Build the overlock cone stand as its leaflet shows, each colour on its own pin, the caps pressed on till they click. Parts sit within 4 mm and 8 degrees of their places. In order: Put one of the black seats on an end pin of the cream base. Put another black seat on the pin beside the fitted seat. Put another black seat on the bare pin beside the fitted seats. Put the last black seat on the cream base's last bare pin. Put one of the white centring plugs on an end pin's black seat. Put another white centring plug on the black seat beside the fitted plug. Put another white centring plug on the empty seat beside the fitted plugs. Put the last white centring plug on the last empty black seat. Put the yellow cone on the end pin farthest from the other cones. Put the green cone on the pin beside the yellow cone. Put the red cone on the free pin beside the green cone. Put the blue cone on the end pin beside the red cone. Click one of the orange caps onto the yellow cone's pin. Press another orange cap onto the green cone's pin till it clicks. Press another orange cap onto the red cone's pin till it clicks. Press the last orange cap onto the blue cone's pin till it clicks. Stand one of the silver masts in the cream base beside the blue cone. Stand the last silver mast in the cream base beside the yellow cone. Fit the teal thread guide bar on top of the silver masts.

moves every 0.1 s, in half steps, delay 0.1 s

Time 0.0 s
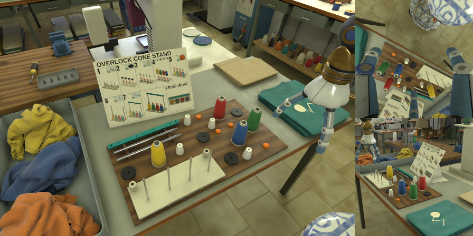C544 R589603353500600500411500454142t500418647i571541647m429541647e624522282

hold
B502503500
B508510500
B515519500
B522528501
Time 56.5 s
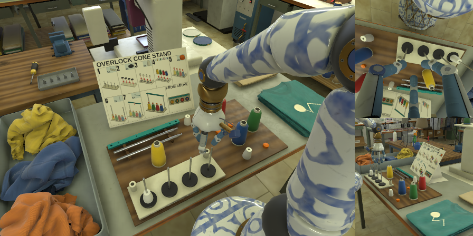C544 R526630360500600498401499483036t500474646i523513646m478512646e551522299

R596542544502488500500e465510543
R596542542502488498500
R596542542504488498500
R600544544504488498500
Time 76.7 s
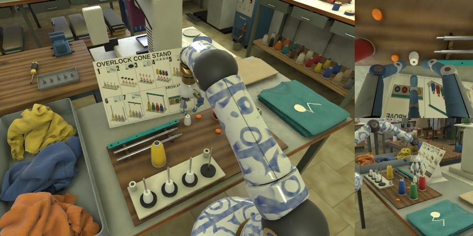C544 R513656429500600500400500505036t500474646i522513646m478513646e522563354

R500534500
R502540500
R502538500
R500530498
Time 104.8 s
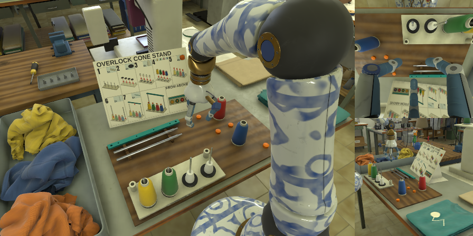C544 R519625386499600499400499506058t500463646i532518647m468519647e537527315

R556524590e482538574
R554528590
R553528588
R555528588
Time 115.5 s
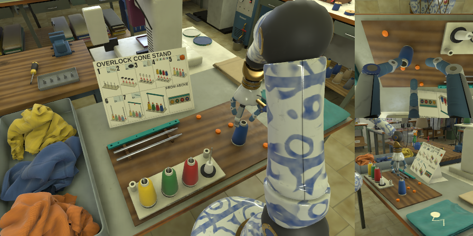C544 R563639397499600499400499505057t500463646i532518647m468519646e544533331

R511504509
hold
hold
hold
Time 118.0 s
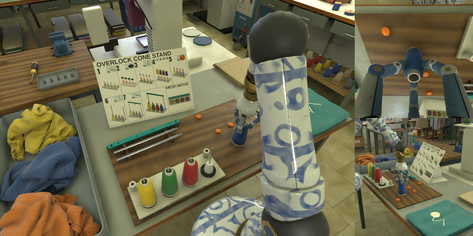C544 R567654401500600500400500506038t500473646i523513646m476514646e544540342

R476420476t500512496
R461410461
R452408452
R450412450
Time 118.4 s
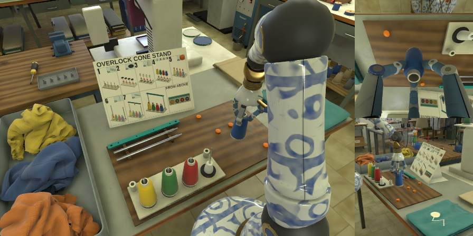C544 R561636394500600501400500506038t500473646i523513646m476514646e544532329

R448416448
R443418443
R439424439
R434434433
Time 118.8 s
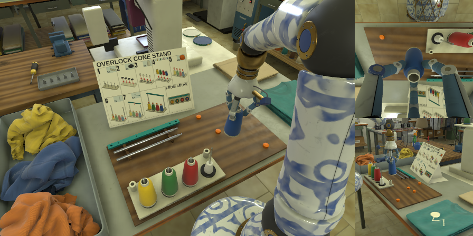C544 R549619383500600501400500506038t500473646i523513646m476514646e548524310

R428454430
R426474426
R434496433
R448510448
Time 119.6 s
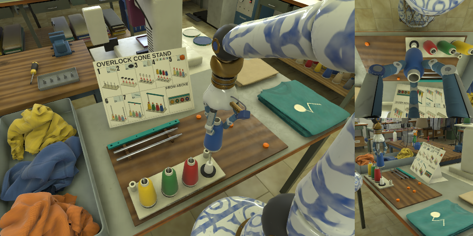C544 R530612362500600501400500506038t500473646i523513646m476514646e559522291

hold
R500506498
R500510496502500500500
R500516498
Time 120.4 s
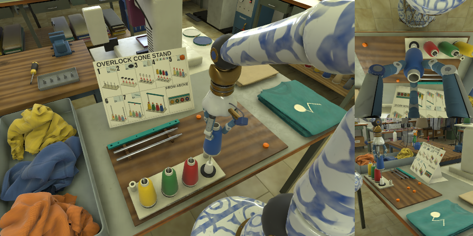C544 R530618362500600501400500506038t500473646i523513646m476514646e558522292

R502576500
R500588500
R500588498
R500580498
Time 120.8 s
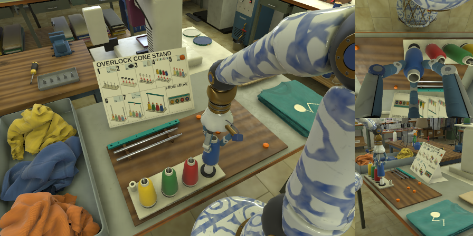C544 R530634362500600501400500506038t500473646i523513646m475514646e552522299

R500570500
R502548500
R502528500
hold
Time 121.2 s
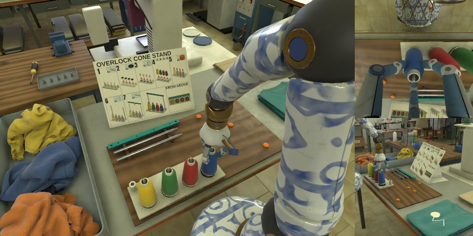C544 R530648362500600501400500506038t500473646i523513646m476514646e544524308

R500502500
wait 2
Rt500506498i492496497m508496497
Rt500501500i499500500m501500500
Rt500499500i501500500m499500500
R500500500t500498500i501501500m499500500
Rt500498500i501501500m498501500
Rt500498500i502501500
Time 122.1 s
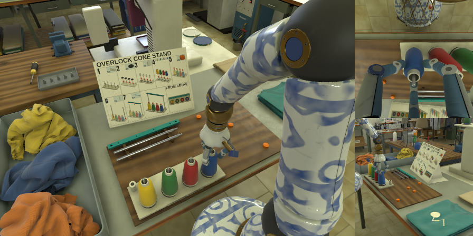C544 R530649362500600501400500506043t500471647i525514647m474515647e543525309

Rt500494500i506503500m495503500
Rm496503500
Rm497502500
Rt500498500
R500486500
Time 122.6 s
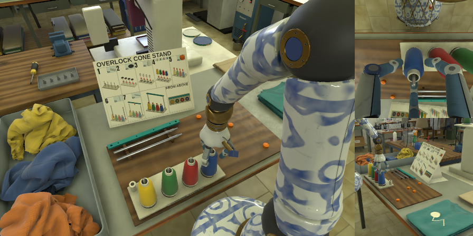C544 R530649362500600501400500506054t500465647i530517647m469518647e543525309

R500460502
R503436512
R510420529
R518428553
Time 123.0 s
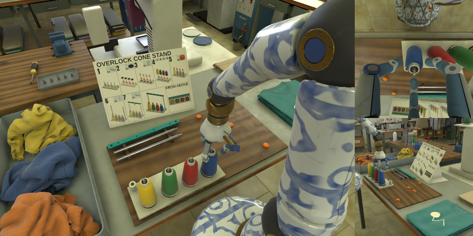C544 R530641362500600501400500506055t500464647i531518647m469518647e547523304

R526452576
R529488588
R530524590e454526578
R531548586500500500500e453536588
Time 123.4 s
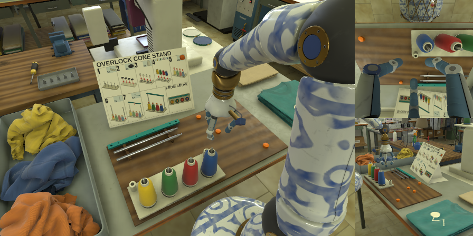C544 R535631377500600501400500506056t500464647i531518647m469518647e546524309

R529562582
R529570578
R526574574
R524576570
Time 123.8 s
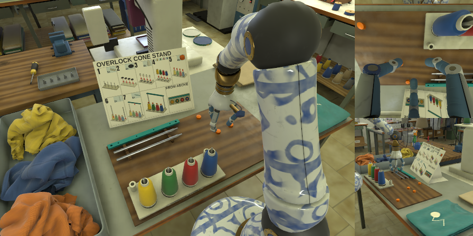C544 R540643394500600499400500505056t500464647i531518647m469518647e537533328

R524576568
R523570562
R518560551
R513540533
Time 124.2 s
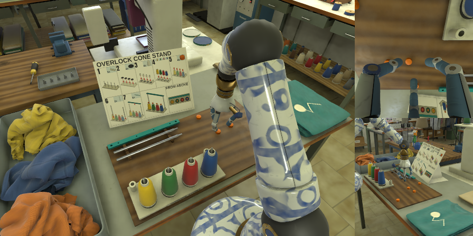C544 R545658409500600499400500505056t500464647i531518647m469518647e536546345

R505518516
hold
R500500500500500500500
hold
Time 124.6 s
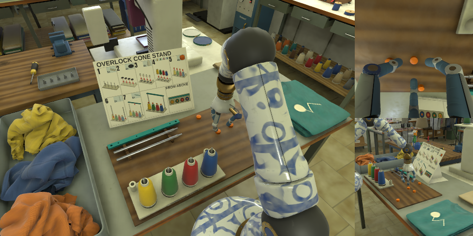C544 R547663413500600500400500506056t500464647i531518647m469518647e537550350

hold
R500516500t500506500i495497500m505497500
R500534500t500510500m509495500
R500544500t500505500i495497500m505497500
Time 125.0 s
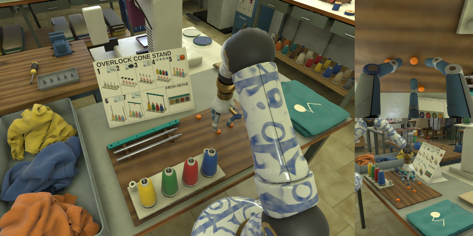C544 R547664413500600500400500505054t500465647i530517647m470517647e537551351

R500542498t500505500i495497500m505497500
R500532498t500502499i498499499m502499499
R502522500t500506498i493496497m508496497e495512508
R502510500t500501499i498499499m502499499
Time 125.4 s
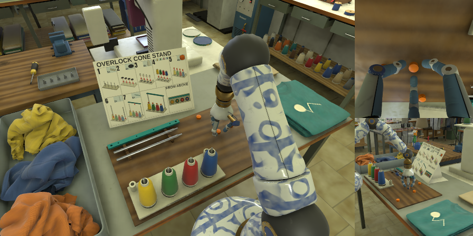C544 R547673413500600500400500505038t500473646i524514647m476513647e537555355

Rt500505499i493496498m507496498
Rt500499502i501501502m498501502
Rt500501500i498499500m502499500
Rt500499501i501501501m499501501
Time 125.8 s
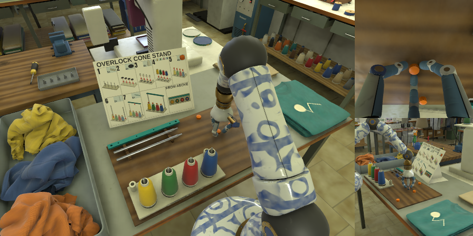C544 R547674413500600500400500506030t500476646i520511646m481511646e536556355

Rt500506501i495497501m505497501
Rt500505501i496498501m503498501
Rt500503499i495497499m504497499
Rt500502500i498499500m502499500
Rt500503500i498499500m502499500
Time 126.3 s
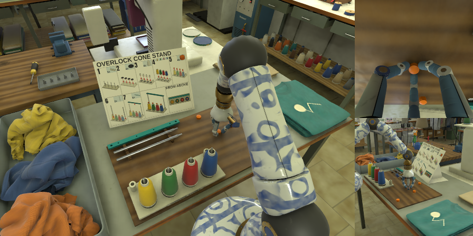C544 R547674413500600500400500505022t500481647i517509647m484509647e536556355

Rt500504499i496498498m504498498
Rt500507497i491495496m509495496
R498496500t500507496i490494495m510494495
R496474496
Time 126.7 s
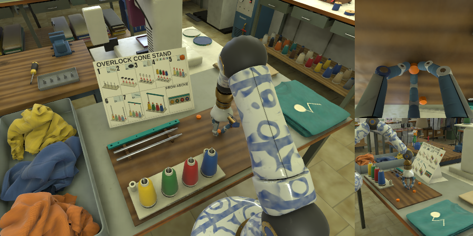C544 R547674413500600500400500505019t500483646i516509646m485509646e536556355

R489448487m508495496
R469436466i491495496
R449436446
R438438433
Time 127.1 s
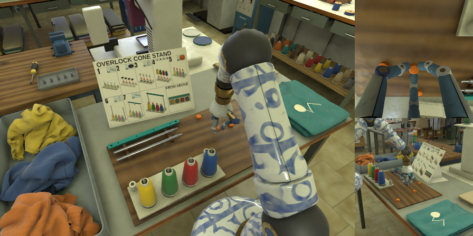C544 R544666410500600500400500505018t500483646i515508646m485508646e535549349

R436444429
R434448429
R434446431
R434446429e492462424
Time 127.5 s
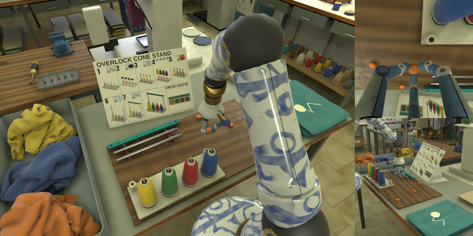C544 R530653395500600501400500506018t500483646i515508646m485508646e532538333

R434446429e498466424
R434448429e506468429
R434450427
R432456425
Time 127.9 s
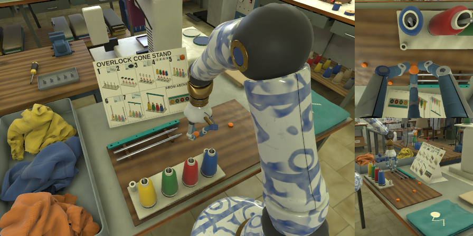C544 R517642380500600501400500506018t500483646i515508646m485508646e532530317

R429458424
R427464424
R427470422
R427478422
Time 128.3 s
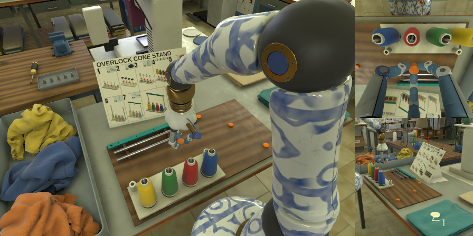C544 R502633363500600501400500506018t500483646i515508646m485508646e537525305

R427482422
R425488420
R425492420
R436496431
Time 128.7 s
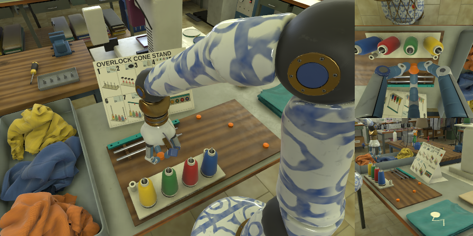C544 R487629346500600500400500506018t500483646i515508646m485508646e538524299

R452500448
R474500472
R491500491
Rt500506498i491496496m509496496
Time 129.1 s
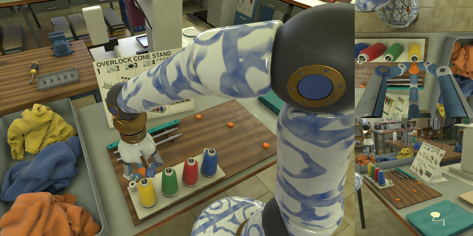C544 R476629335500600500400500506018t500483646i515508646m485508646e535524298

hold
R500502502
R500516502
R500530502
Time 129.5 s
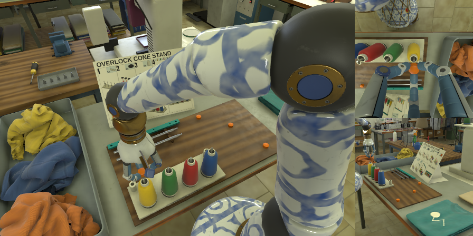C544 R476629335500600500400500506018t500483646i515509646m486508646e535524298

R500528500
R500516500
R500510500500500502500
R500512500
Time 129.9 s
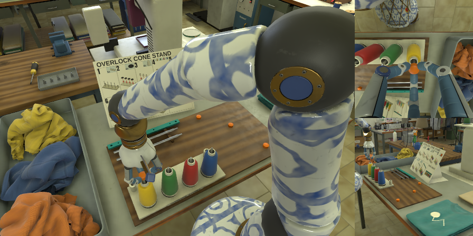C544 R476634335500600500400500506018t500483646i515509646m486508646e532525299

R500514500
R500512500
hold
hold
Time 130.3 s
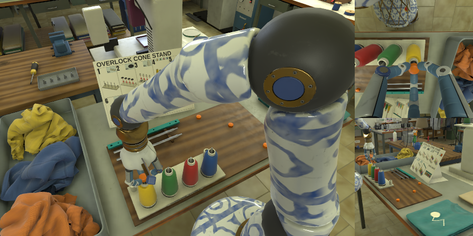C544 R476637335499600500400499506018t500483646i515509646m486508646e531526299

hold
R500504500t500511495i485493492m514492492
R500510500t500516492i478489487m520488487
R500516500t500516491i478489486m521488486
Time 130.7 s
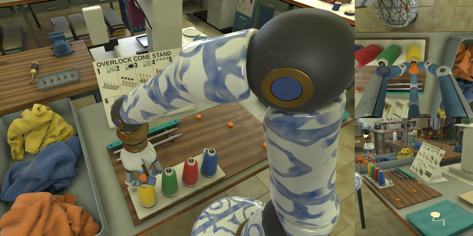C544 R476638335499600500400499506017t500483646i515509646m486508646e530526299

R500518500
hold
Rm521489487
R500502502t500515493i480489488
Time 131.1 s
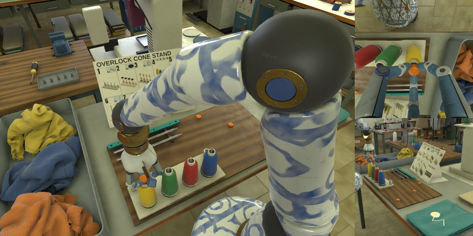C544 R476639335499600500400499506016t500484645i514508645m486508645e529526300

R500494502
R500492500
R500492500
R500492500
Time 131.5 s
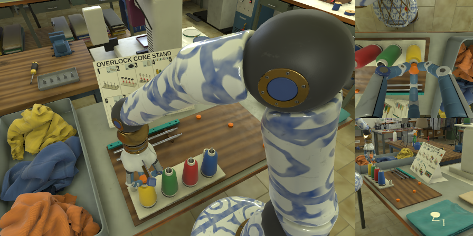C544 R476638335500600500400500506017t500484646i514508646m486508646e530526299

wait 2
Rt500508496i489494494m511494494
Rt500500499i499500500m501500500
Rt500499500i501500500m499500500
Rt500499500i501501500m499501500
Rt500499500i501501499m499501499
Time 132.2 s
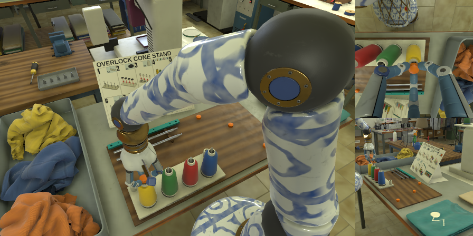C544 R476638335499600500400499506021t500481646i516509647m484509646e530526299

Rt500498499i502501499m498501499
Rt500494500i505503500m495503500
hold
Rt500496501
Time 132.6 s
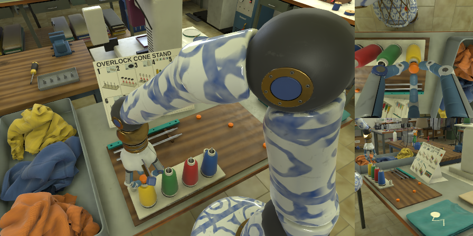C544 R476637335499600500400499506028t500477646i519511646m481511646e530526299

hold
R502486502m499501500
R505462508i501500500
R514450527
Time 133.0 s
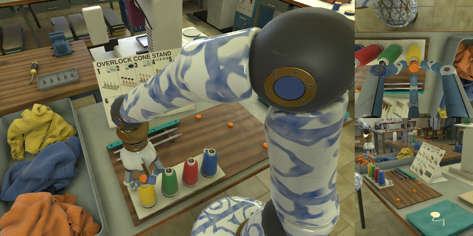C544 R476635335499600500400499506034t500475647i521513646m479512646e531526299

R531458558
R541474581
R548492590
R548506592
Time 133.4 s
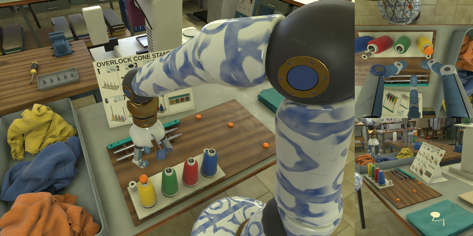C544 R483628348499600499400499506034t500475647i522513646m478513646e536525300

R548512594e475514532
R548516594
R548520592
R548526590
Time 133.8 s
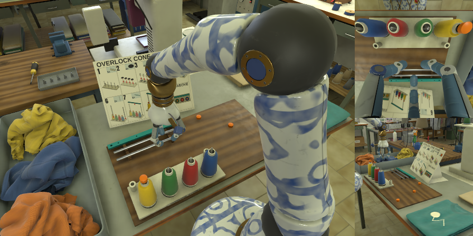C544 R493630369499600499400499506034t500475647i522513646m478513646e531527308

R548530590
R545534589
R545538587
R543542585
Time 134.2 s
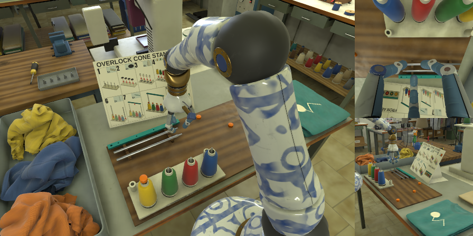C544 R503637388499600499400499506034t500475647i522513646m478513646e526533320

R543544585
R543546585
R543546583
R543546585
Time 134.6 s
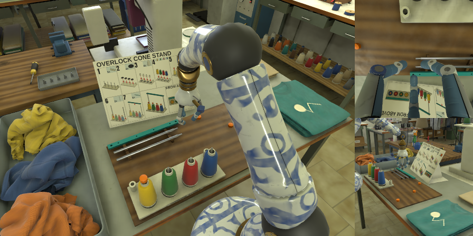C544 R512647406500600499400500506034t500475647i522513646m478513646e524542336

R543546585e504562568
R543548585
R543546585
R538542577
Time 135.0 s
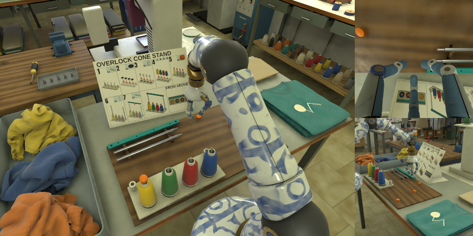C544 R521657425500600499400500505034t500475647i522513646m478513646e525556351

R532536566
R520524545
R508510519
hold
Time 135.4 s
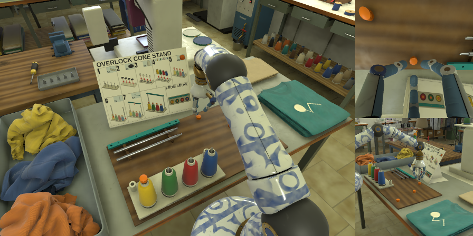C544 R527663437500600499400500505034t500475647i522513646m478513646e530570362

hold
hold
hold
R500516498
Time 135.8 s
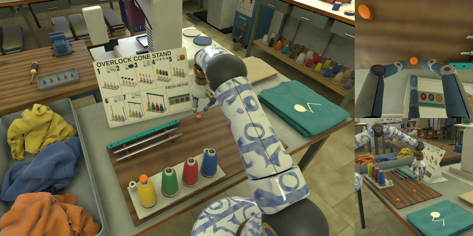C544 R527663437500600500400500506034t500475647i522513646m478513646e530570362

R500534500
R500542500
R500540500
R502534498
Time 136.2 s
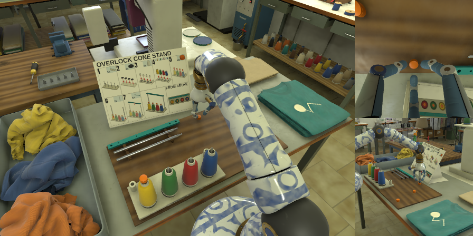C544 R527670437500600500400500505034t500475647i522513646m478513646e530573363

R502522500
R500512500
R500502500
hold
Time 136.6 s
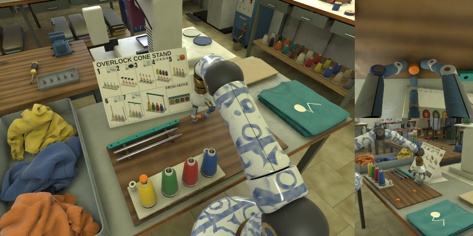C544 R527674437500600500400500506034t500475647i522513646m478513646e530575364

hold
Rt500503500i498499500m502499500
Rt500508500i493496500m506496500
Rt500507500i494497500m505497500
Rt500504498i495497498m505497498
Rt500502500i499499500m501500500
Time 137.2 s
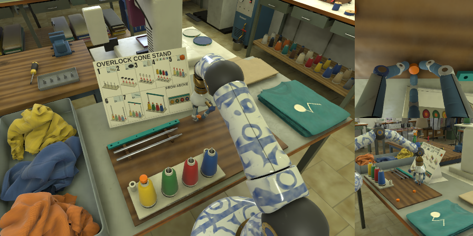C544 R527674437500600500400500506024t500481647i518510647m482510646e530575364

Rt500504500i497498500
Rt500502500i498499500m502499500
Rt500504498i493496497m507495497
R500496498t500505497i491495495m510494495
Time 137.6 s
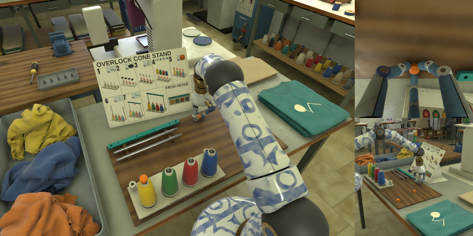C544 R527674437500600500400500506021t500483647i516509647m483510646e530575364

R497472492
R493448483i494497497m506497497
R482440451i494498498m506497498
R471446422500500498500t500505498
